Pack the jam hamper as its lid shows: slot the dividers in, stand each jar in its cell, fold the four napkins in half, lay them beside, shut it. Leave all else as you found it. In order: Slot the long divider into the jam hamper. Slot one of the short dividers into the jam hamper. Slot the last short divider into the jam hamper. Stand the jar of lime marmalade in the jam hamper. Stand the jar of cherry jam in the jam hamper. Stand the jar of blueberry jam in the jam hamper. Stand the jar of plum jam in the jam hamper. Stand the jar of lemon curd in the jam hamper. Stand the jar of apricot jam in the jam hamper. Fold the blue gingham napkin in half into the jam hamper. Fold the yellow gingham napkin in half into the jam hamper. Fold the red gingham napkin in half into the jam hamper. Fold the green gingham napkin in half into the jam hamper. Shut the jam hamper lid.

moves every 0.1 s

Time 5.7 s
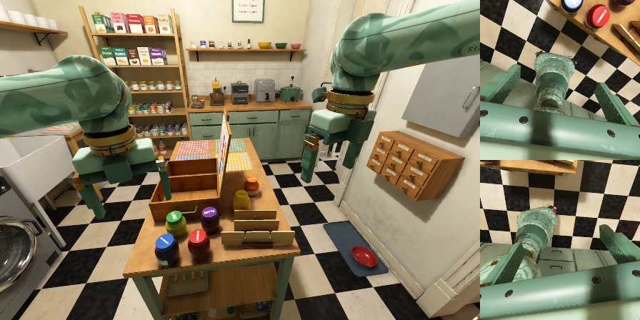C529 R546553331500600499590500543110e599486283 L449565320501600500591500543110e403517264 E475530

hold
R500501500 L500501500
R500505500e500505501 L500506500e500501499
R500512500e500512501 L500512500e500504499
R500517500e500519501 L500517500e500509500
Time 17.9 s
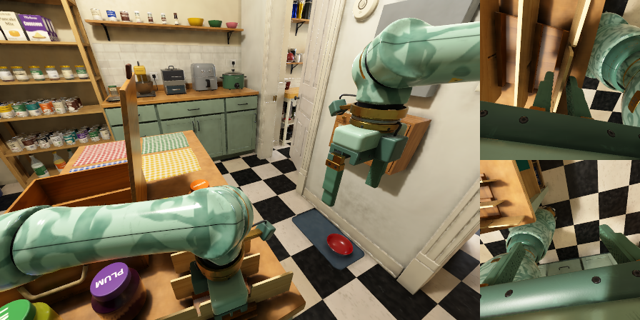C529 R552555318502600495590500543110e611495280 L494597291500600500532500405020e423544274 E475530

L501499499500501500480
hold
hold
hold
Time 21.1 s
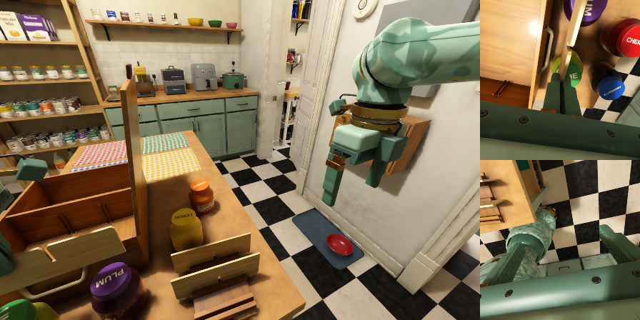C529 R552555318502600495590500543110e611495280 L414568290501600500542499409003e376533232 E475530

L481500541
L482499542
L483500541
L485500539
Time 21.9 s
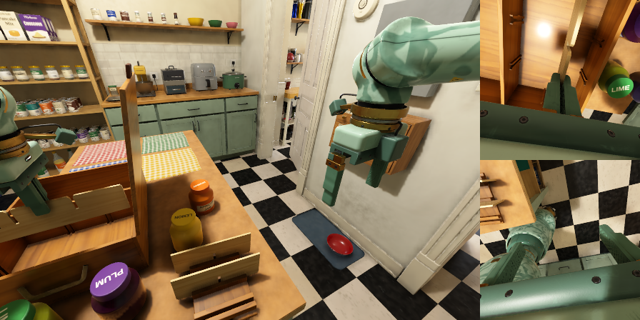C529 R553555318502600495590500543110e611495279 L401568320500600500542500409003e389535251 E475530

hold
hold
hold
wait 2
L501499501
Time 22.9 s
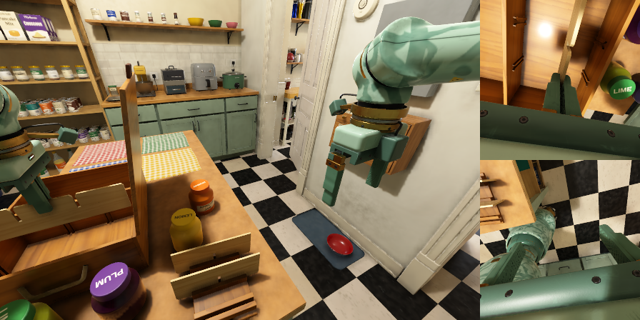C529 R553555318502600495590500543110e611495279 L401568321500600500542500409003e390535252 E475530

L499503503
L498506504
L498509503
L499511502e501511503
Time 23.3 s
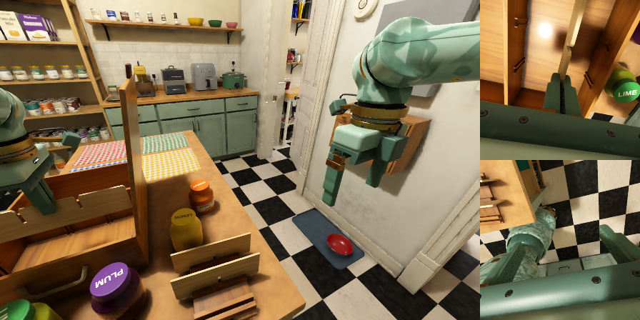C529 R553555318502600495590500543110e611495279 L401570322500600500542500409003e391536253 E475530

L500511500e500512502
L500512500
L499512499
L499510499500500499500
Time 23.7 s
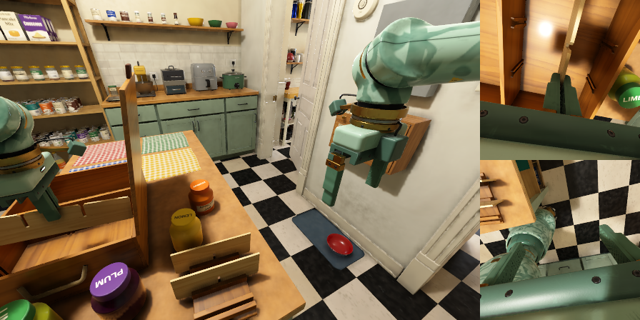C529 R552555318502600495590500543110e611495279 L400576323499600500542500409003e391541254 E475530

L500507499
hold
hold
hold
E508500
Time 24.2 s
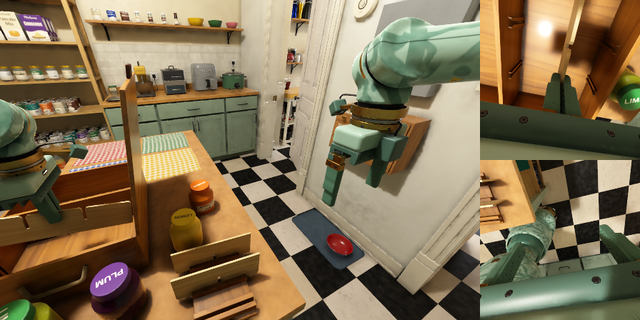C529 R553555318502600495590500543110e611495279 L401577323499600499542500409003e391542254 E475530

E531500
E564501
E598501
E623501
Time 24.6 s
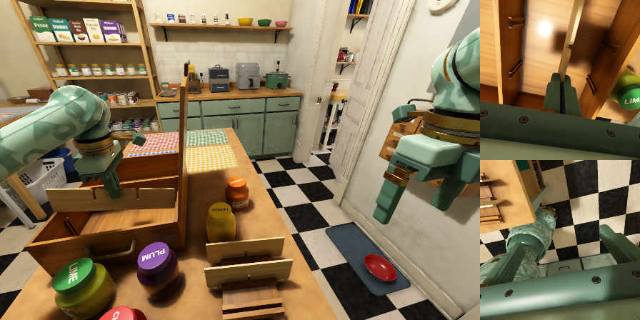C529 R575555300501600494599500517110e621495248 L430577346499600500516500401003e401542282 E491530

E633501
E627501
E605501
E570500
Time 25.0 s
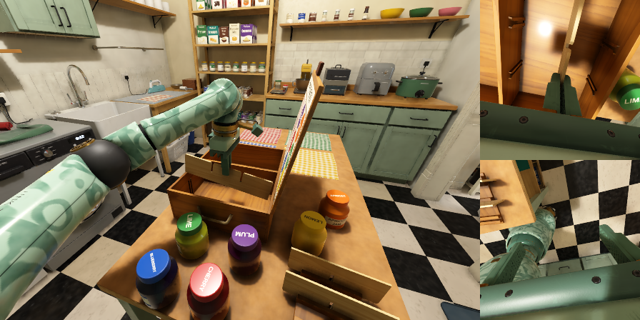C530 R600555254498600495594500466110e614495186 L497577366499600500465500406003e441542324 E520530

hold
hold
hold
hold
hold
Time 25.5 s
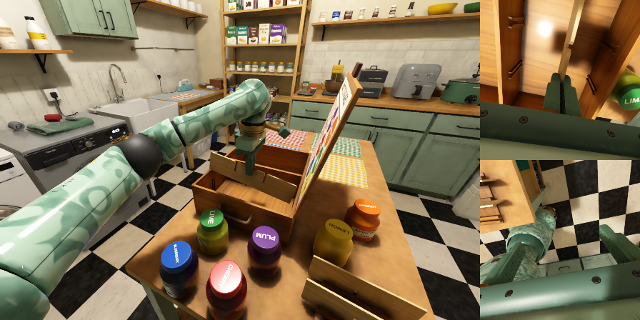C529 R602555246497600495591500458110e610495176 L509577365499600501457500410003e449542329 E525530

hold
L500499500499500498500
L500496500
L501493499498500497500
L501491499498500496500
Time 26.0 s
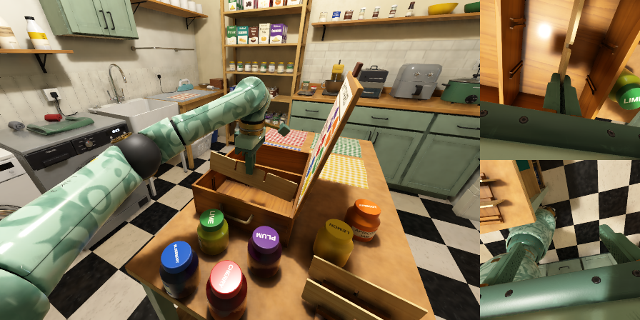C529 R602555245497600495591500458110e610495176 L509576365501600499457500410003e449541329 E525530

L501491499499500496500
L500493499498500496500
L501493499498500495500
L501494499498500495500
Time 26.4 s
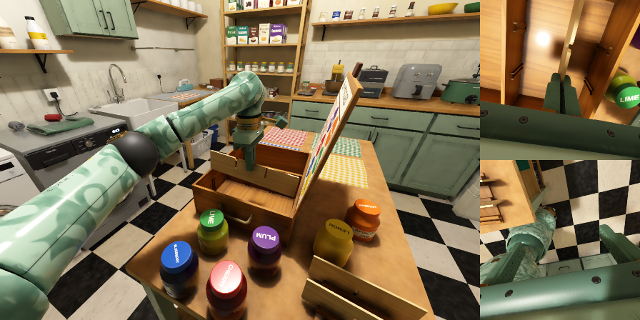C529 R602555245497600495591500458110e610495176 L509572365508600496457500410003e448541329 E525530

L501495499499500497500
L500496499499500498500
hold
hold
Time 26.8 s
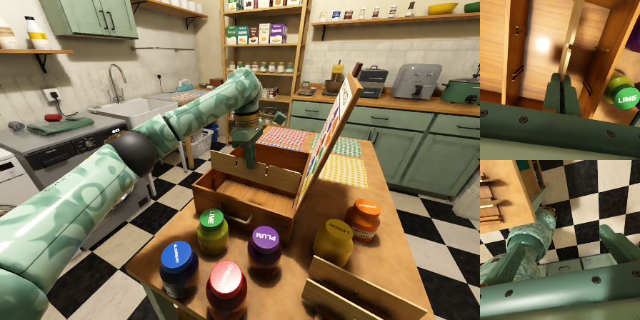C529 R602555245497600495591500458110e610495176 L510571365511599495457500409003e447540329 E525530

hold
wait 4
L499500500
L500501500
L500502500500500499500
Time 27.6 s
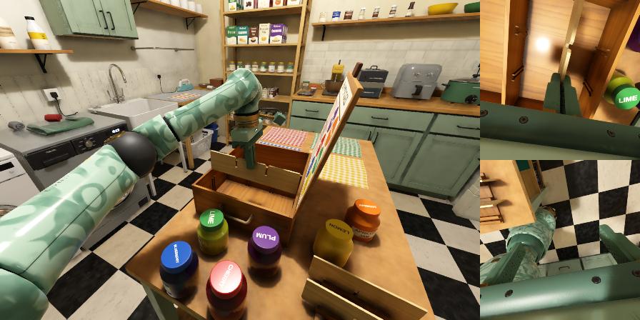C529 R602555245497600495591500458110e610495176 L510572365511599495457500410003e447541329 E525530

L500503499
L499503500499500499500
L499503500499500499500
L499503500499500499500
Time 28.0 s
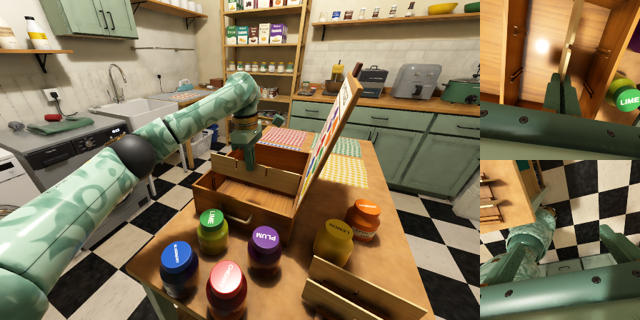C529 R602555245497600495591500458110e610495176 L509573365513599494457500410003e446542329 E525530

L499502499500500499500
L499502499500500499500
hold
L500500500
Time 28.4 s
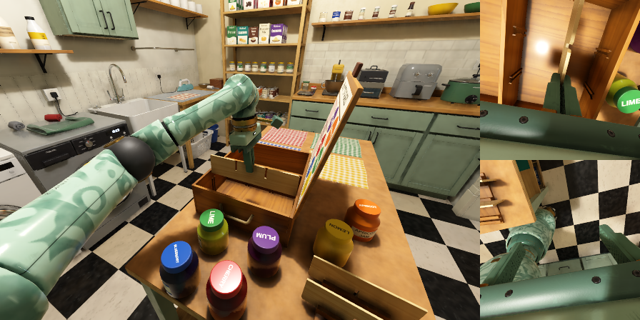C529 R602555245497600495591500458110e610495176 L509574365514599493457500410003e445543329 E525530

hold
hold
hold
L500502499
L500504499
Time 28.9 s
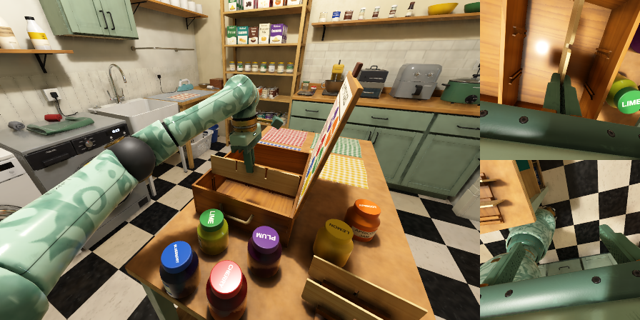C529 R602555245497600495591500458110e610495176 L509575365514599493457500410003e445543329 E525530

L500507500
L500508500
L500509499
L499509500
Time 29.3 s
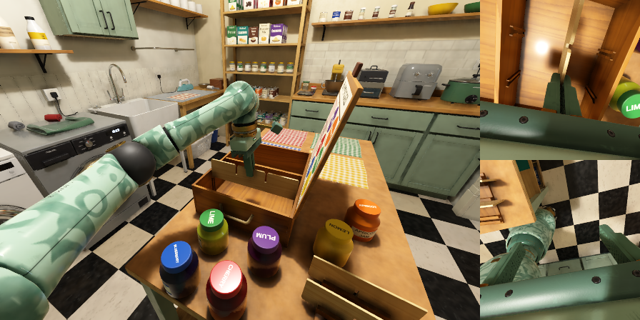C529 R602555245497600495591500458110e610495176 L509579365514599493457500410003e445546329 E525530

L499509500
L500508499
L500507499
L500505500
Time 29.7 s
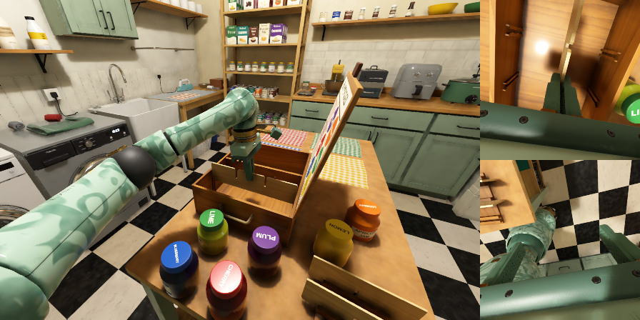C529 R602555245497600495591500458110e610495176 L509582365514599493457500410003e445548329 E525530

hold
hold
hold
L500502499
L500505499
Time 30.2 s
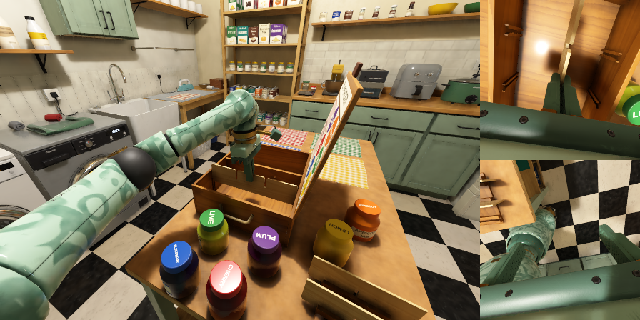C529 R602555245497600495591500458110e610495176 L509583365514599493457500410003e445549329 E525530

L499509499
L499511500
L499512500
L500511499
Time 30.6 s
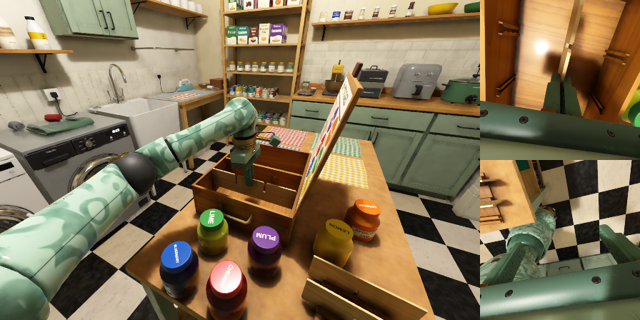C529 R602555245497600495591500458110e610495176 L509588365514599493457500410003e444552329 E525530

L500512499
L499512500
L499512500
L500511499
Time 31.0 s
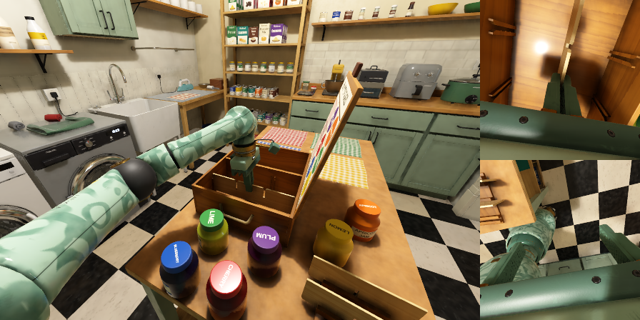C529 R602555245497600495591500458110e610495176 L509593365514599493457500410003e444555328 E525530

L500509499500500500500
L500506499
hold
L499500500
hold
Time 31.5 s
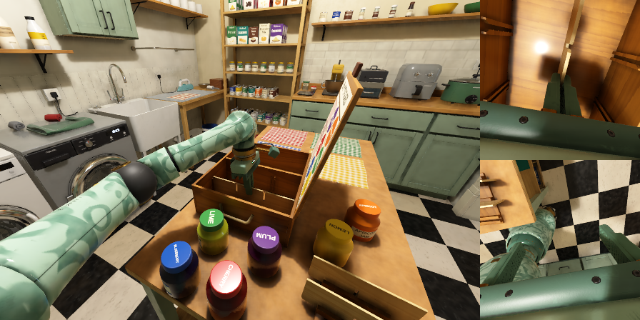C529 R602555245497600495591500458110e610495176 L509596365514599493457500410003e444557328 E525530

hold
L500501499
L500502499
L500503500
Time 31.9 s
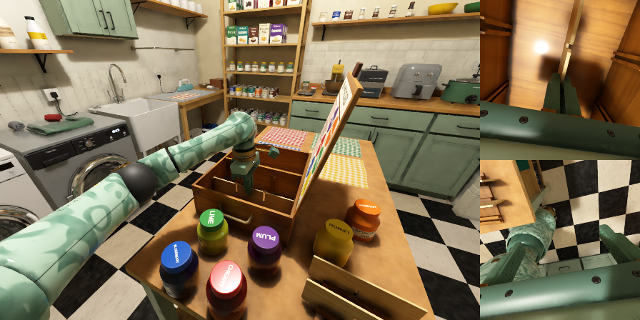C529 R602555245497600495591500458110e610495176 L509596365514599493457500410003e444557328 E525530

L500503500
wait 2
L499500499
hold
L499500499500500500527
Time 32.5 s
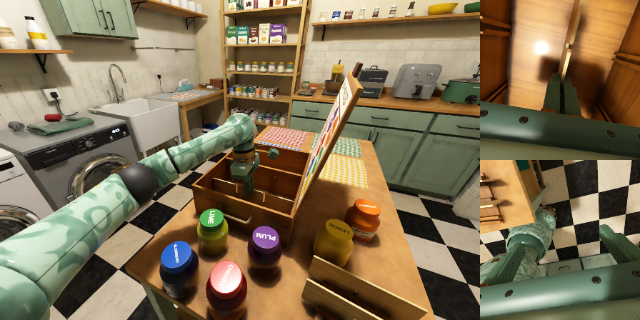C529 R602555245497600495591500458110e610495176 L509597365514599493457500410003e443558328 E525530

hold
hold
L500500500
hold
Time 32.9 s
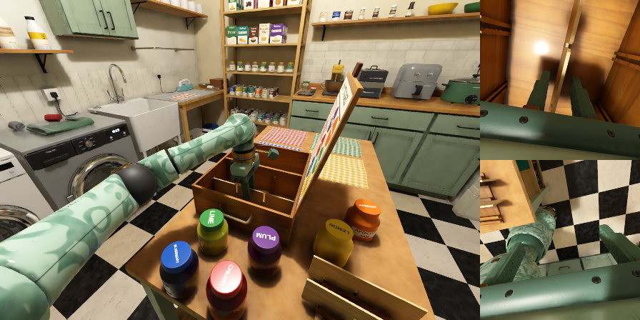C529 R602555245497600495591500458110e610495176 L509597365514599493457500410030e443558328 E525530

hold
L499489500
L499477500501500501500
L498465499501500502500
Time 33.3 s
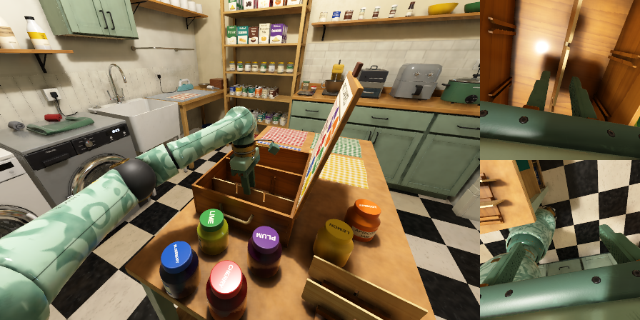C529 R602555245497600495591500458110e610495176 L509591365513599494457500410030e444555328 E525530

L498459496501500503500
L494463485501501503500
L491474472502502503500
L487486462502503503500
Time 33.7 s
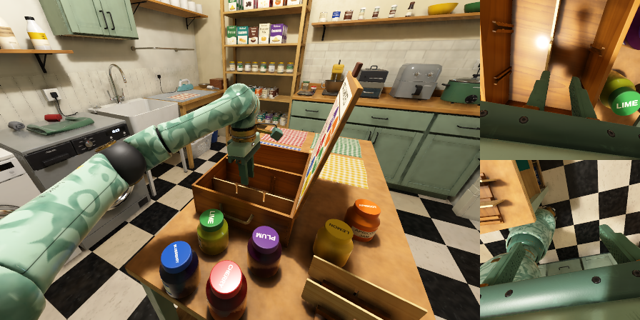C529 R602555245497600495591500458110e610495176 L507579360510599496456501410030e440546329 E525530

L487494456501504503500
L487499454500504503500
L487500455500503504500e481496497
L487499455500503504500
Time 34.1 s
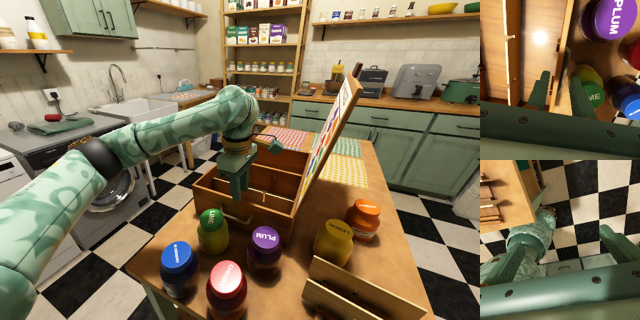C529 R602555246497600495591500458110e610495176 L501577339504600499451501413030e430543328 E525530

L488499454500504503500
L491499454501503503500
L497500455501503503500
L513500461
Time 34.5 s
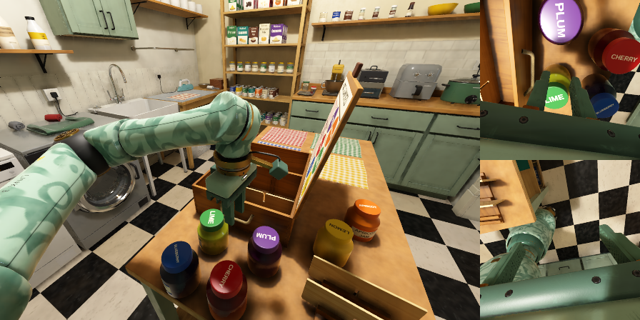C529 R602555246497600495591500458110e611495176 L498577321500600501447501415030e427539327 E525530

L527501466
L536501471499501501500e542496505
L539501474e545498503
L540500475e546497500
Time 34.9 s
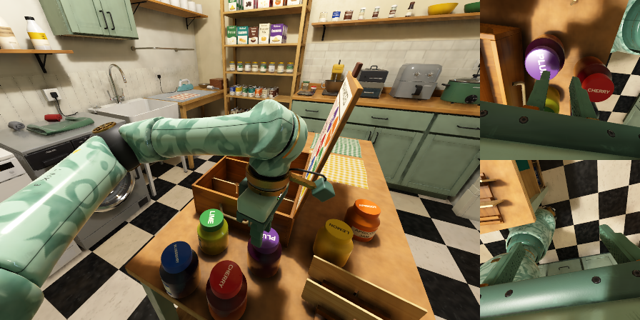C529 R602555246497600495591500458110e610495176 L513577309499600500447500415030e443536329 E525530

L540500475
L540501475
L539501476
L539501476
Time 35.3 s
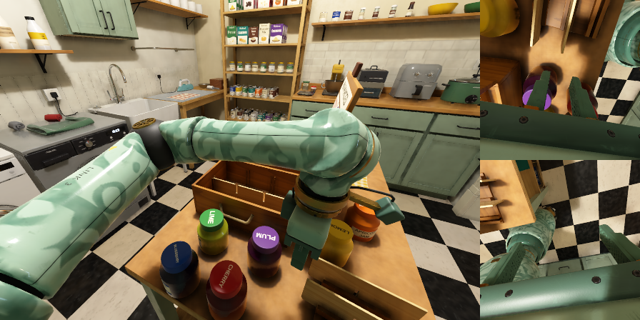C529 R602555245497600495591500458110e610495176 L530578299498600500447499415030e462534326 E525530

L539501476e540502488
L536506478e537507487
L530511482e531511488
L518516489
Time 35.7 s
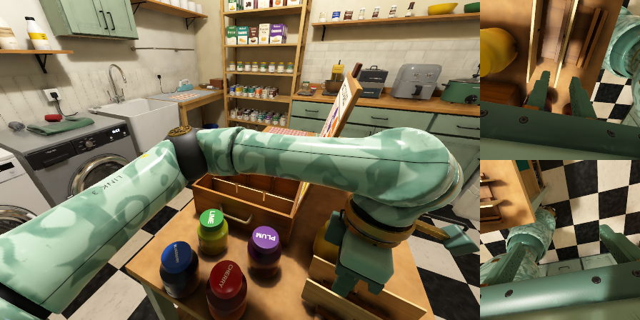C529 R602555246497600495591500458110e610495176 L542580291498600500447499415030e477535321 E525530

L507518495
L501512499
hold
L500500500500500499500
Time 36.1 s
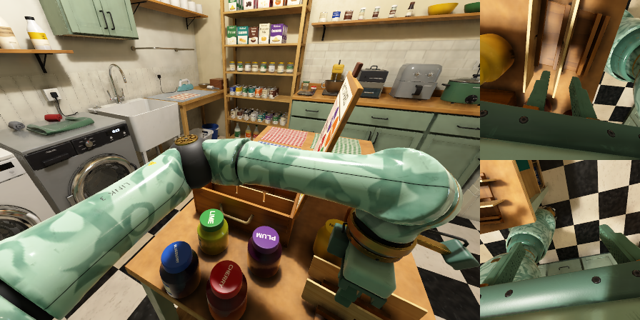C529 R602555245497600495591500458110e610495176 L544585290499600500447500415030e479539320 E525530

L500499500
L499501500500500500497
L499511500
L500522500500500499497
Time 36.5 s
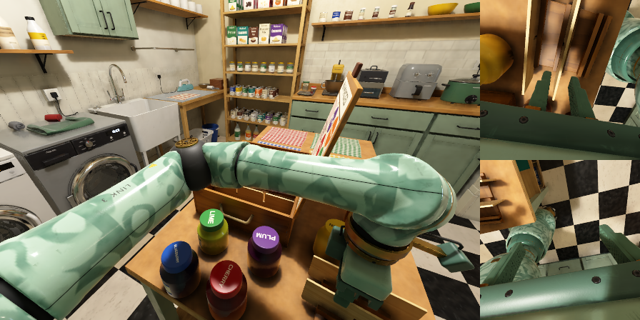C529 R602555246497600495591500458110e610495176 L544588290500600500447500415024e479541321 E525530

L500527500
L500525500
L500516500
hold
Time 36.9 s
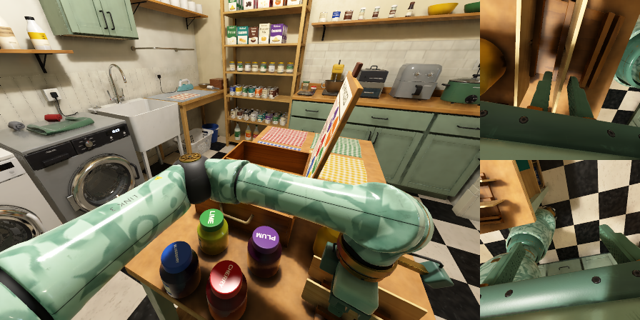C529 R602555246497600495591500458110e610495176 L544597290500600500447500415024e478548321 E525530

hold
hold
L499499500500500500476
hold
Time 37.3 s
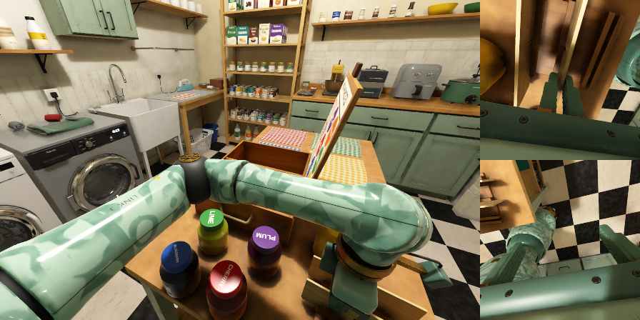C529 R602555246497600495591500458110e610495176 L544597290500600500447500415010e478549321 E525530

hold
hold
hold
hold
L500489499
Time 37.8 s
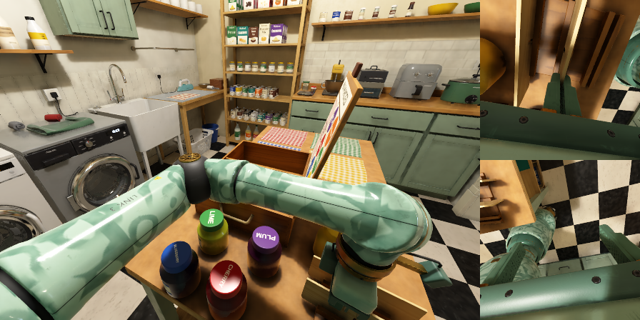C529 R602555246497600495591500458110e610495176 L544596290500600500447500415003e478549321 E525530

L500478499
L500466499e502476499
L500458500500499500500e502470498
L498455501e501465497
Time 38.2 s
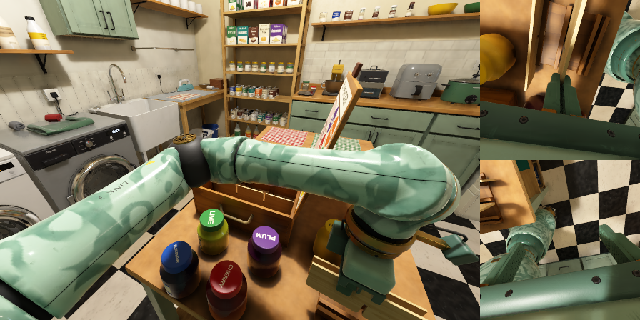C529 R602555246497600495591500458110e610495176 L544582290500600500447500415003e479539321 E525530

L494457502500497500500e495465498
L482469508500492500500e482473504
L470481514500487500500e470481509
L463492518500484500500
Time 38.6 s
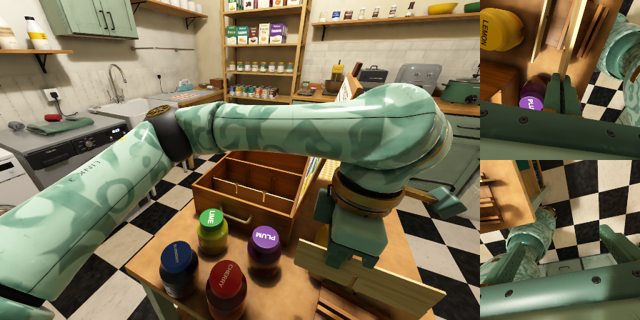C529 R602555245497600495591500458110e610495176 L536570294501600501459501409003e471527322 E525530

L461496519500483501500
L460498519500483501500
L461498519499483500500
L461499520499483500500e455499505
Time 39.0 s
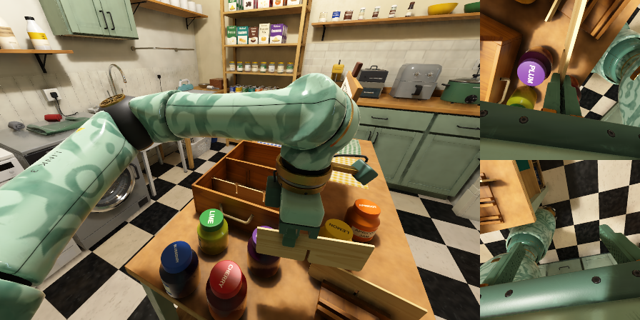C529 R602555245497600495591500458110e610495176 L522569302501600501480501402003e453524326 E525530

L460499520500483501500e457499502
L460499520500483501500e458499499
L461498519500483501500
L461499519500482500500
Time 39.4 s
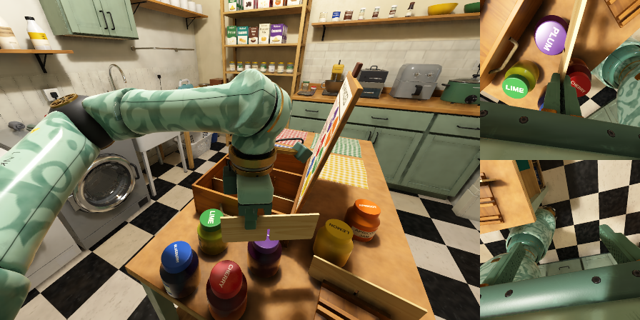C529 R602555245497600495591500458110e610495176 L503568311500600500507500400003e435523326 E525530

L463499520500482500500
L473499523500483500500
L486499527500483501500
L503500531500483501500
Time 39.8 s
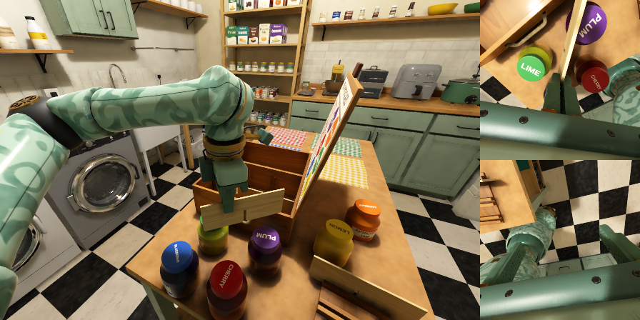C529 R602555246497600495591500458110e611495176 L494568322500600500532500405003e422524323 E525530

L516500534500483500500
L522501536501483500500
L523501536501483500500
L523500536501483500500
